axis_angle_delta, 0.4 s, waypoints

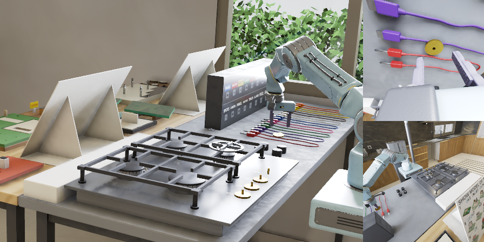R 520 -488 51, -1 0 -100, -91 -41 1, 53. Base. Camera -160 1706 585, 43 -87 -23, -89 -45 5

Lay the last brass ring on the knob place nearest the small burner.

position: 0.0 0.1 -2.9; rotation: -0.98 -0.18 -0.05 6.7
